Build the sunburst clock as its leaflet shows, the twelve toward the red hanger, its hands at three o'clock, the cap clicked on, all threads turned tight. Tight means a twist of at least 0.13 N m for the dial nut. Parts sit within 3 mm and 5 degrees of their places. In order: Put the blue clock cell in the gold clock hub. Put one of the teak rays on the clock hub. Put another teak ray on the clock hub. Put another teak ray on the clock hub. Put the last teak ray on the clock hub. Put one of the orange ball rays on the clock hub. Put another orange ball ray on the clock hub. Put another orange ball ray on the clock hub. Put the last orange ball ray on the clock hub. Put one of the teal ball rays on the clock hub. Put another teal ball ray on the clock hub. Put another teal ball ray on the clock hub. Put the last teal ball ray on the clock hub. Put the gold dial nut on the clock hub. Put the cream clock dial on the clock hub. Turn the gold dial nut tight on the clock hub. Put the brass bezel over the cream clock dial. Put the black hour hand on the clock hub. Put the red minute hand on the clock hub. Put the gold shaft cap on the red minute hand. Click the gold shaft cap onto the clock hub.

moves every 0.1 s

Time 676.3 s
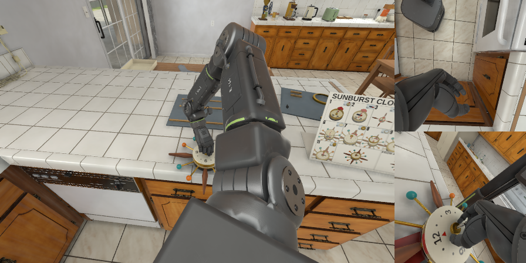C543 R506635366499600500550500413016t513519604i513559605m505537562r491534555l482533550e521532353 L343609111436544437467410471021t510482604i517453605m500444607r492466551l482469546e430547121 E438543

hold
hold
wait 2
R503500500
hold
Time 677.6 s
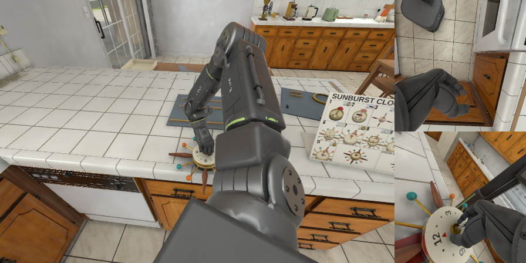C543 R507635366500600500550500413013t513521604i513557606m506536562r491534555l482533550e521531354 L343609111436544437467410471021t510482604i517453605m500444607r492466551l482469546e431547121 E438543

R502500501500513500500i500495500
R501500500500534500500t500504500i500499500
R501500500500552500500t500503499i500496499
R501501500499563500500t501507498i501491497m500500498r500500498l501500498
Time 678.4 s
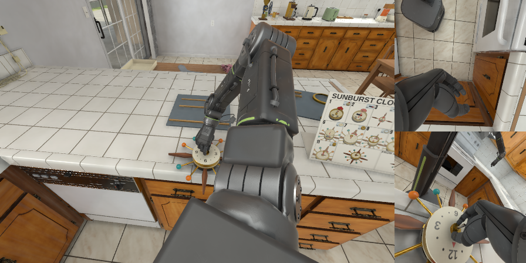C543 R506635366500600500448500414008t512525604i514555605m505536558r492534553l483533547e535531351 L343609111436544438467410471021t510482604i517453605m500444607r492466551l482469546e430547121 E438543

Rr500500498l500500498
Rm500500497r500500498l500500498
Rt502509498r500500498
Rt502510497m500500498r500500498l500500498
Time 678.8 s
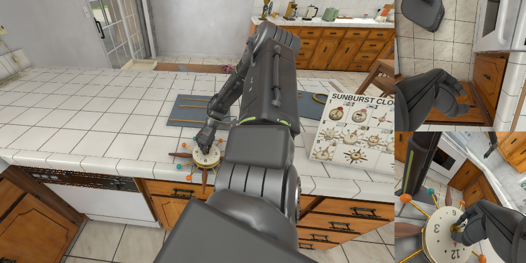C543 R507635366500600500441500419008t513525604i514555605m505537555r492533550l482533545e537530351 L343609111436544437467410471021t510482604i517453605m500444607r492466551l482469546e430547121 E438543

R501500500500504500500m500500498r500500498
R501500500500523500500m500501498r500501498l500501498
R501500500500543501500
R501500501500558501500t501508498i500490497r500501499
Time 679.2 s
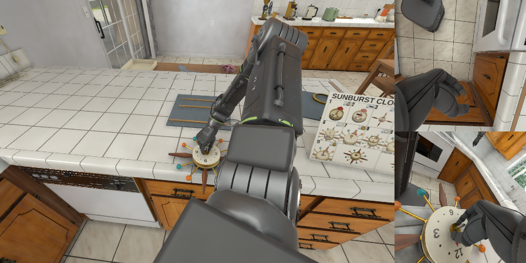C543 R506635366500600501420500439009t513525604i514554605m505537553r492534548l482534543e540529349 L343609111436544437467410471021t510482604i517453605m500444607r492466551l482469546e430547121 E438543

R502500501500565501500t501507498i500491498r500501499l500501499
R502500502500567500500t501506498i500493498
R503502501499563500500r500501500l500501500
R503503498498544500500t500504499i500496499m500500501l500500501
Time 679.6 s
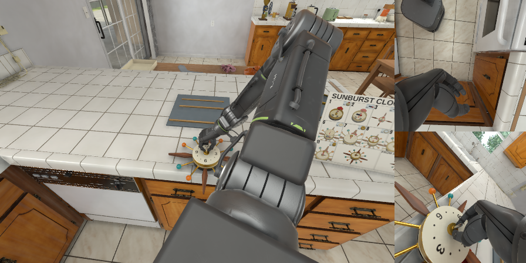C543 R506634368499600501400499508003t512528603i514549604m505537553r492535548l482535543e551525344 L343609111436544438467410471021t510482604i517453605m500444607r492466551l482469546e430547121 E438543

R503503497498524500500t501505499i501495499
Rt501506499
Rt501506499i501492498
Rm500500499r499501499l500500499
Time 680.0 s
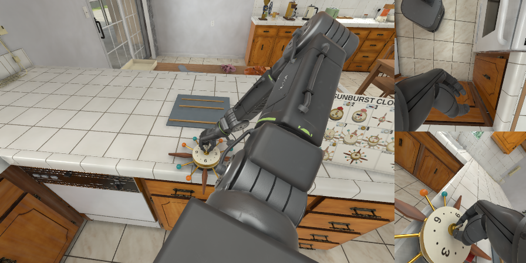C543 R506634367499600500402499522002t512529603i513550604m505537554r492535548l482535544e556526341 L343609111436544437467410471021t510482604i517453605m500444607r492466551l482469546e430547121 E438543

R501500500500500500500t502506498
hold
hold
Rm500501500
hold
R501500500500500500500
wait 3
Rt502506498i501493497
Rt501501500i500498499m500500502r500500501l501500501
Rt501494501i500505500m500500504r501498506l501499505
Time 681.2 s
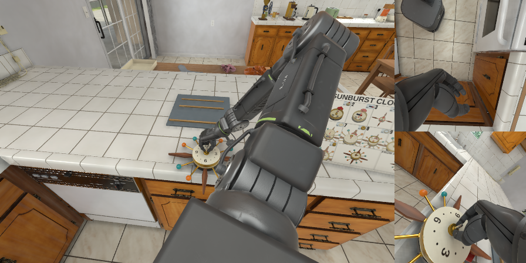C543 R506634367499600500402499522002t512529603i513550604m505538553r491536547l481535543e556526340 L343609111436544437467410471021t510482604i517453605m500444607r492466551l482469546e430547121 E438543

Rt501490501i500509501m500499508r501498507l501499504
Rt500489501i499511501m500499507l500499506
Rt500492501i499507501r500500504
Rt500497500i499502500m500499503l500499502
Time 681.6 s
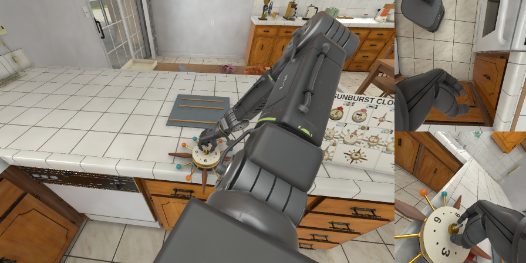C543 R506634367499600500403500522017t512519604i513560605m505537561r492534554l482533549e556526340 L343609111436544437467410471021t510482604i517453605m500444607r492466551l482469546e430547121 E438543

Rm500500502l500500501
R501500500501493500500t500501500
R501502500501472500500
R501504499501452500500
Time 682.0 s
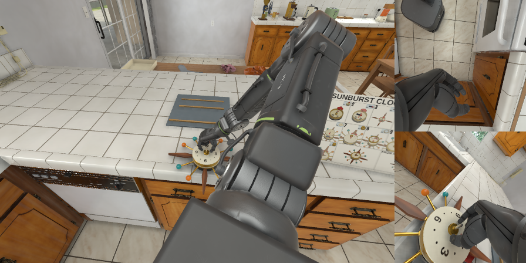C543 R506634367499600501401499513017t513519604i512559605m505537562r492534556l482533550e554525342 L343609111436544437467410471021t510482604i517453605m500444607r492466551l482469546e430547121 E438543

R501504497500438499500
R502503497499433499500
R503502498499431499500
R504501499499431499500
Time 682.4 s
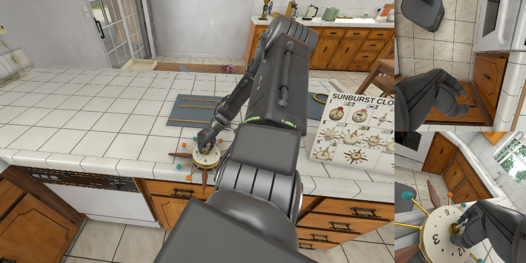C543 R506635366499600501417499444016t513519604i512559605m505537562r492534556l482533550e542528348 L343609111436544437467410471021t510482604i517453605m500444607r492466551l482469546e430547121 E438543

R504500499500431499500
R503499500500431499500
R502499500500431499500
R502500501500431499500
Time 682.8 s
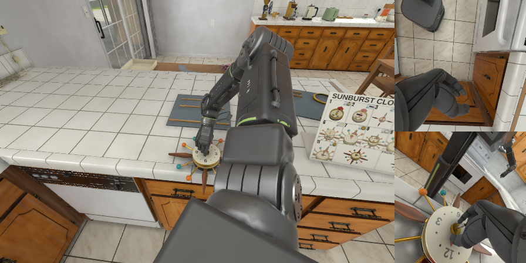C543 R507635366499600500481500402016t513519604i512559605m505537562r492534556l482533550e534534352 L343609111436544437467410471021t510482604i517453605m500444607r492466551l482469546e430547121 E438543

R502500501500431500500e465500506
R502500500500437500500
R501500500500457500500
hold
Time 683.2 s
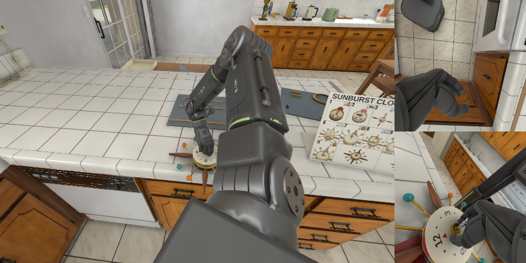C543 R507635366500600500549500413016t513519604i512559605m505537562r492534556l482533550e525533354 L343609111436544437467410471021t510482604i517453605m500444607r492466551l482469546e431547121 E438543

R501500501500492500500
hold
R502500500m499499501
hold
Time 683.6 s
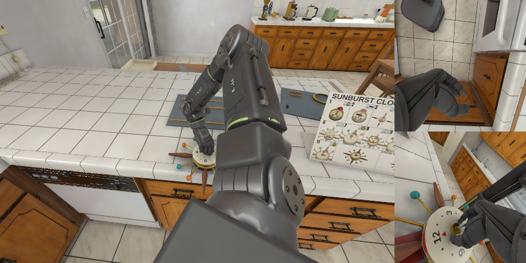C543 R507635366500600500555500417016t513519604i512559605m505536562r492534556l482533550e523533354 L343609111436544437467410471021t510482604i517453605m500444607r492466551l482469546e430547121 E438543

Rt500504500i500495500
R502500501500501501500m501500500
R501500501500515501500t500504500m501501500
R501500501500536500500t500504500i500495500
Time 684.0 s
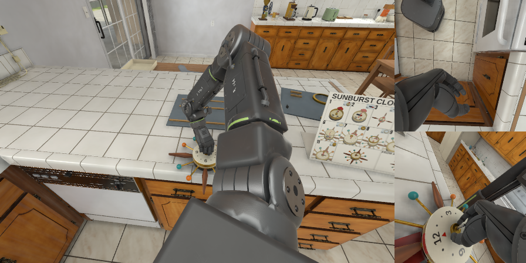C543 R507635366500600500548500412011t512523604i512556605m506537563r492534556l482533550e524533354 L343609111436544437467410471021t510482604i517453605m500444607r492466551l482469546e431547121 E438543

R502501500500554500500t500504500i500499500
R501501500500564500500t501502499i501496499
R501501500500567501500t501506498i501491497m500500498r500500498l501500499
R501501500499567501500t501510497i502487496m500500497l501500498e528493491
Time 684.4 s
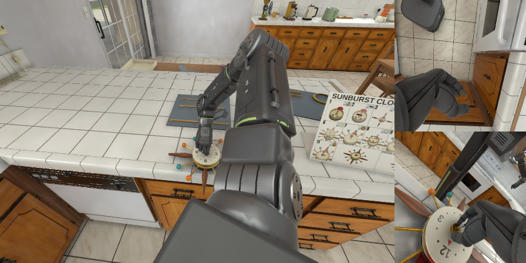C543 R507635366500600501481501402009t512524604i513555605m506537562r492534555l482533550e534534353 L343609111436544437467410471021t510482604i517453605m500444607r492466551l482469546e430547121 E438543

R501500501499553501500r500500497
R501500501499533500500t503510498m500500497l500500498
R500501502500515500500t505507498i501492498m500500497r500500498l500500498
Rt503505499i500495499r500500498l500500498
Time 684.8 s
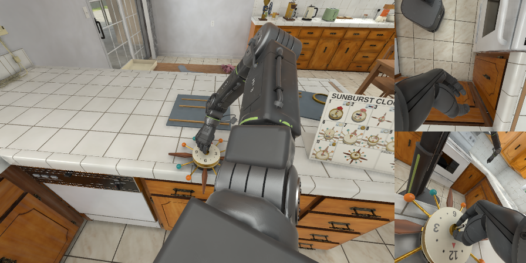C543 R506634367500600500446500416003t512529603i514551604m506537558r492534552l482533547e538531351 L343609111436544438467410471021t510482604i517453605m500444607r492466551l482469546e430547122 E438543

Rt502503499i501495499m500500497r500500498l500500498
Rt502505499i501494498r500500498
R502503502500506500500
R502503501500525500500t502506498i501492497m500500498r500500498l500501498
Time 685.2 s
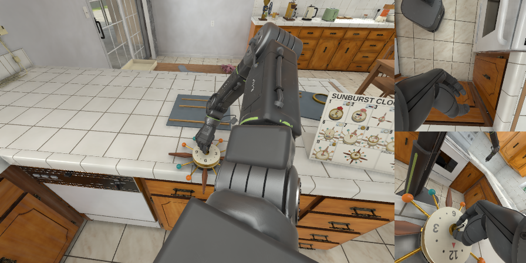C543 R506634367500600500445500417003t512529603i514551604m506537556r492534550l482533546e539531351 L343609111436544438467410471021t510482604i517453605m500444607r492466551l482469546e430547122 E438543

R502503501500545500500
R502503501500559500500
R503503501500566500500i500493498m500501498r499501498l500501499
R503503502500568500500
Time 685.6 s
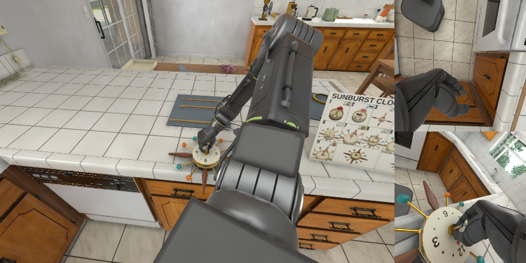C543 R506634367499600501405499468003t510528603i514549603m506538553r492535548l482535544e545527347 L343609111436544438467410471021t510482604i517453605m500444607r492466551l482469546e430547121 E438543

R504503501500562500500
R505503498499543499500
hold
hold
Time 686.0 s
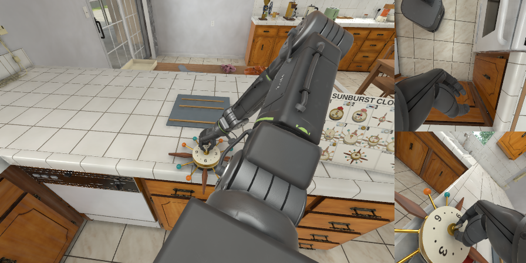C543 R506634367500600501401500512002t509529602i513549604m506538553r491535548l482535543e554526342 L343609111436544437467410471021t510482604i517453605m500444607r492466551l482469546e430547121 E438543

Rr500501499
hold
R502500500500500500500
hold
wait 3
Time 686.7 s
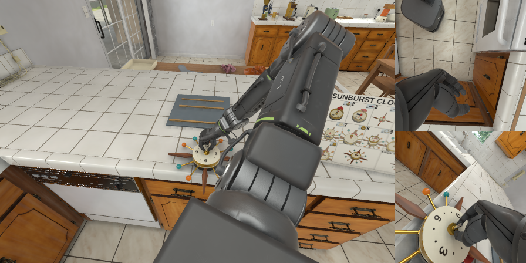C543 R506634367500600501401500515002t510529602i513549604m506538553r491536547l482535543e555525341 L343609111436544437467410471021t510482604i517453605m500444607r492466551l482469546e430547121 E438543

R501500500500500500500
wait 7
Ri501494498
Rt503501500i500499500m500499502r500500501l500500501
Rt503494501i500506501m500497505r500499503l500499502
Rt503490502i499510502m499499506r500498507l501498506
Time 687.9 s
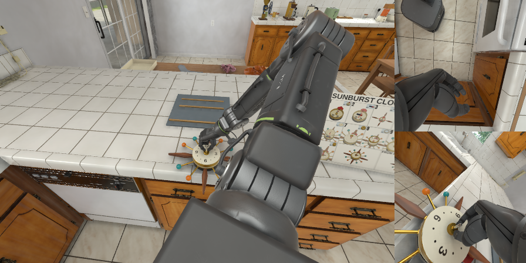C543 R506634367500600501401500515002t511529603i513549604m506537554r491535548l481535544e555525341 L343609111436544437467410471021t510482604i517453605m500444607r492466551l482469546e430547121 E438543

Ri499511502r500499505
Ri499508501m500500503
Ri500503500m500500502r500500502
Rm500500502l500500501
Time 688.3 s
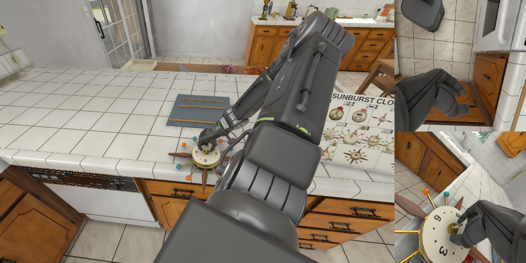C543 R506634367500600500401500515016t513519604i513560606m505536560r491534554l482533549e555525341 L343609111436544437467410471021t510482604i517453605m500444607r492466551l482469546e430547121 E438543

R501499500i500499500m500500502r500500502
Rm500500502
Rm500500502r500500501
R502501498
R502503497
R502502497
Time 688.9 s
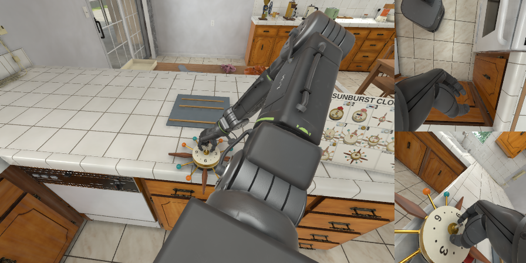C543 R506634367500600500401500515016t513519604i513560606m505536562r491534555l482533550e555526341 L343609111436544437467410471021t510482604i517453605m500444607r492466551l482469546e430547121 E438543

hold
hold
hold
R500500499500482500500
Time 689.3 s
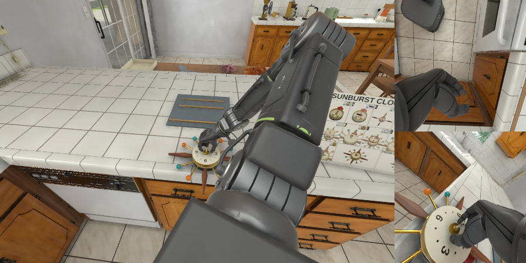C543 R506634367500600501401500514016t513519604i513560606m505536562r491534555l482533550e555526341 L343609111436544437467410471021t510482604i517453605m500444607r492466551l482469546e430547121 E438543

R500501499499464499500
R500501498499450499500
R501502498499445499500
R501501498499443499500
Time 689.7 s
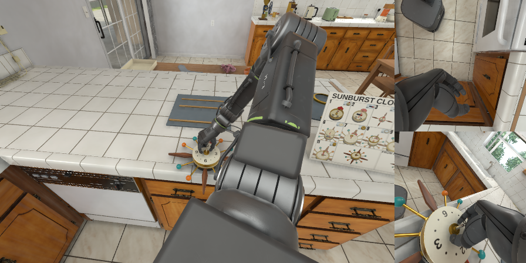C543 R506635366500600501408500461016t513519604i513560606m505536562r491534555l482533550e546526346 L343609111436544437467410471021t510482604i517453605m500444607r492466551l482469546e430547121 E438543

R503500499499445499500
R503500500499461499500
R503500500500478500500
R502500500500492500500
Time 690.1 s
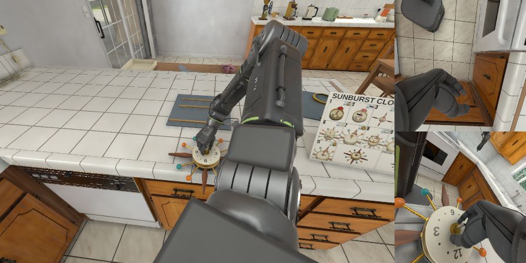C543 R506635366501600500432500427016t513519604i513560606m505536562r491534555l482533550e540530349 L343609111436544437467410471021t510482604i517453605m500444607r492466551l482469546e430547121 E438543

hold
hold
hold
R500500499t500505500i500494500
R500501499
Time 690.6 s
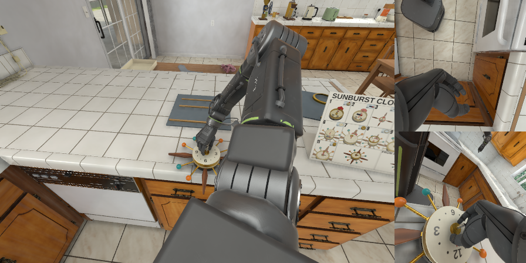C543 R506635366501600500432500426013t513521605i513557606m505536562r491534555l482533550e540530350 L343609111436544437467410471021t510482604i517453605m500444607r492466551l482469546e430547121 E438543

Rt500505500i500494500
Rt500504500i500497500
Rt500507498i501491497m500500499
Rt501515495i503483494m500500497r500500497l500500498
Rt502522492i504477491
Rm500500497l501500498
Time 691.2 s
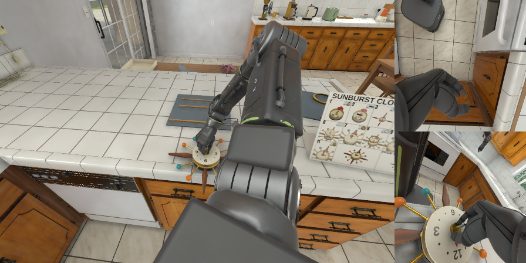C543 R506635366501600500432500426008t513524604i513553605m505536559r492534553l482533548e540530350 L343609111436544437467410471021t510482604i517453605m500444607r492466551l482469546e430547121 E438543

Rm500500497r500500498l501501498
R502500500500501500500r500500498
R502500500500507500500m500500497r500500498l500500498
R502500500500515500500
R501500500500520500500i504478491m500500497r500500498l500500498
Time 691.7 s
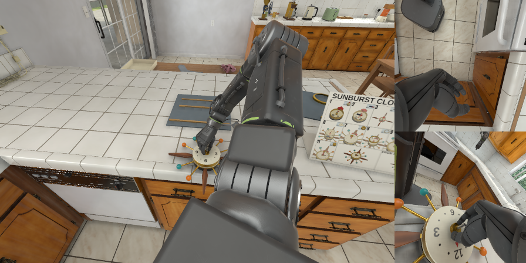C543 R506635366501600500429500429008t513524604i513553605m505537556r492534551l482534546e541530349 L343609111436544437467410471021t510482604i517453605m500444607r492466551l482469546e430547121 E438543

R501500500500523500500
R501500500500524500500
R501500500500524500500t505521492m500501498r500501498l500501498
R501500501500524500500
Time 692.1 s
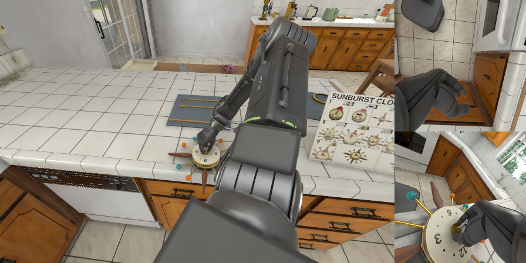C543 R506635366501600500412500452008t509525604i513553605m505537554r492534549l482534544e543528348 L343609111436544437467410471021t510482604i517453605m500444607r492466551l482469546e430547121 E438543

R501500501500523500500
R501500500500517500500
Rt509521492r500501499
hold
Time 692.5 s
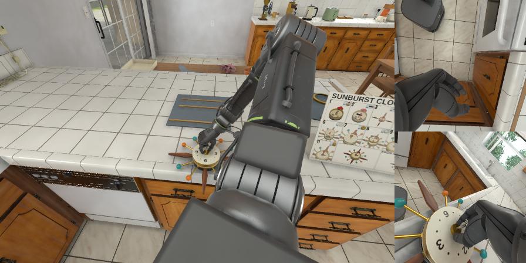C543 R506635366501600500404501471008t508525604i514553605m505538553r492535548l482535543e546527346 L343609111436544437467410471021t510482604i517453605m500444607r492466551l482469546e430547121 E438543

R502500501
Rt511521492
hold
Rt506511497i501489496
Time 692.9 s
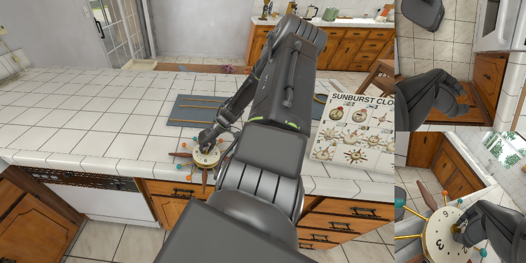C543 R506635366501600499404501472008t509525603i514553605m505538553r492536547l482535543e546527346 L343609111436544437467410471021t510482604i517453605m500444607r492466551l482469546e430547121 E438543

Rt499500500i500499500
Rt499499500i500501500
Rt500498500i500501500
R501500500t500498500i500501500
Rt500497500i500502500
Rt502496500i500504499m500499504r500500502l500500502
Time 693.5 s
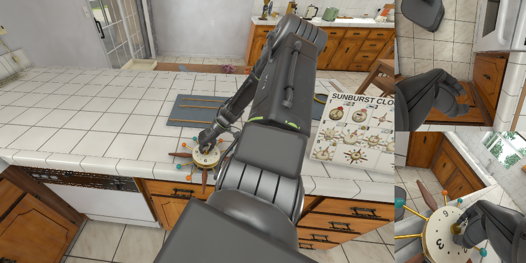C543 R506635366501600500404501472013t508522604i514557606m505538553r492536547l482535543e546527346 L343609111436544437467410471021t510482604i517453605m500444607r492466551l482469546e430547121 E438543

Rt504497500i499504499m500499506r500499503l500499503
Rt504498501m500498506r500499506l500499505
Ri499501500m500500505r500499505
Rm500500504
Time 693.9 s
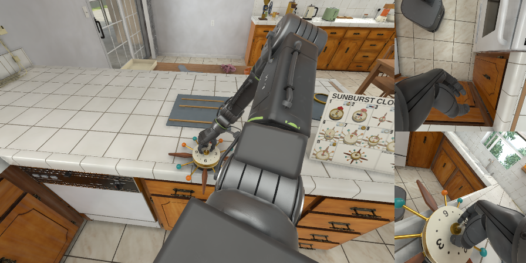C543 R506635366501600500404501472017t512519604i513560605m505536560r492534553l482534548e546527346 L343609111436544437467410471021t510482604i517453605m500444607r492466551l482469546e430547121 E438543

Rt501500500l500500501
Rr500500502l500500501
R501499500m500501501
R501498500m500501501l501499502
hold
R501498499
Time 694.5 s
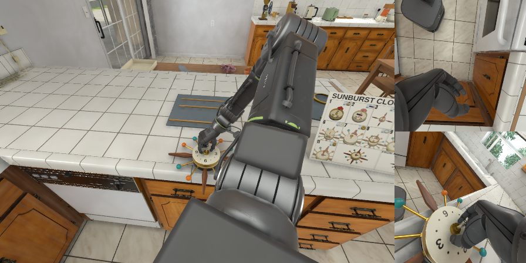C543 R506635366501600500404501472017t512519604i513560605m506537562r492534555l482533550e546526346 L343609111436544437467410471021t510482604i517453605m500444607r492466551l482469546e430547121 E438543

hold
hold
hold
R501500500501485501500t501502500i500499500
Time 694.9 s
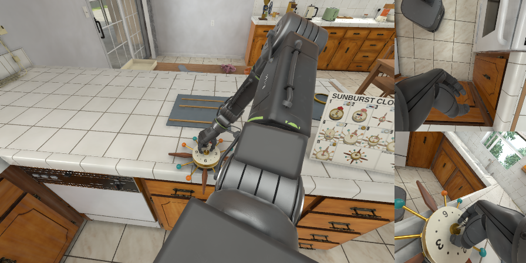C543 R506635366501600500404501472017t512519604i513560605m506537562r492534555l482533550e546526346 L343609111436544437467410471021t510482604i517453605m500444607r492466551l482469546e430547121 E438543

R501500500501469502500t501507499i501493499m500500499r500500499l500500499
R502500501501457501500t501502500i500499500m500499500r500499500l500501500
R502500501500455500500t500499500l500501500
R502500500500467500500t499496501r500500501l500500501
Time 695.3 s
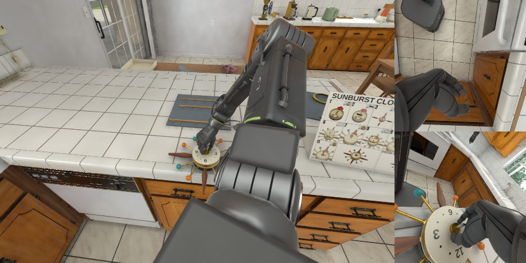C543 R506635366499600500426500433014t513521604i513558605m506536562r492533555l482533550e542529348 L343609111436544437467410471021t510482604i517453605m500444607r492466551l482469546e430547121 E438543

Rt499497500
R502499499500493500500t500499500
hold
hold
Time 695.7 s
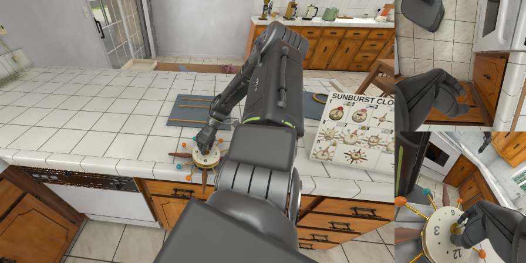C543 R506635366499600500433500425016t513519604i513559605m506536562r492534556l482533550e541530350 L343609111436544437467410471021t510482604i517453605m500444607r492466551l482469546e430547121 E438543

R501500500
Rt500505500i500496500
R501502500
R501502499
Rt500504500i500501500
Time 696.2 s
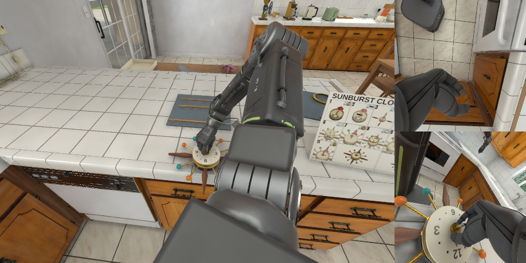C543 R507635366499600500433500425011t513523604i513557605m506536562r492534556l482533550e541531350 L343609111436544437467410471021t510482604i517453605m500444607r492466551l482469546e430547121 E438543

Rt500503499i500496499l500500499
Rt501512497i502488497m500501498r500500498l500500498
Rt502519493i503480493m500500497l501500498
Rt502521492i503480492r500500497l501500498
Ri503480492m500500497l501500498
Rm500500497r500500498
R501500499500504500500t501520493i503480493r500500498l500500498
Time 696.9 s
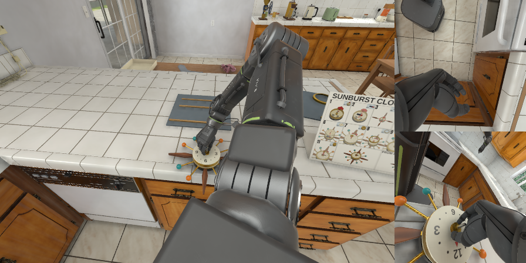C543 R506635366499600500433500426008t514525604i515555605m506536557r492534552l483533547e541531349 L343609111436544437467410471021t510482604i517453605m500444607r492466551l482469546e430547121 E438543

R501500499500511500500m500500497r500500498l500500498
R502500499500518500500
R501499499500522500500m500500497r500500498l500500498
R501500500500524500500
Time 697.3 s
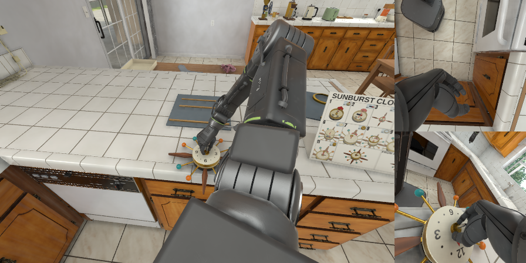C543 R506635366499600500420500440008t511525604i514554605m506536554r492534550l482533545e543530349 L343609111436544437467410471021t510482604i517453605m500444607r492466551l482469546e430547121 E438543

R501500500500524500500
R501500500500524500500t505514496i501487496m500501499r500501498l500501499
R501500500500524500500t506508498i499492498
R501500500500520500500t507508498l500501499
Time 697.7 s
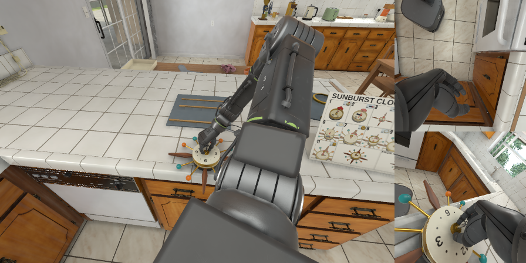C543 R506635366500600500407500464009t509525604i514554605m506537553r492535548l482534544e545528347 L343609111436544437467410471021t510482604i517453605m500444607r492466551l482469546e430547121 E438543

R501500500500513500500t508510498r499501499l500501499
Rt507512497i501489497
Rt508515496i502487496
Rt507517495i502484495r500501499l500501500
Rt508519493i503482493
R501500500500501500500t508521492i503480492
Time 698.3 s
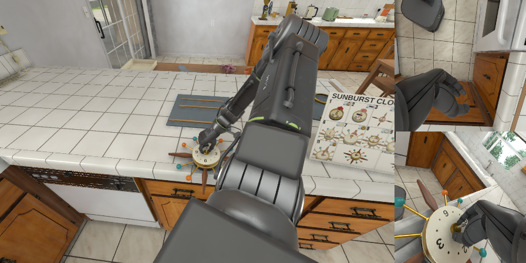C543 R506635366500600500404500471008t510525604i514554605m506537553r492536547l482535543e547527346 L343609111436544437467410471021t510482604i517453605m500444607r492466551l482469546e430547121 E438543

R501500500500506500500
R501500499500512500500
R502499499500517500500t508521492
R502499499500519500500
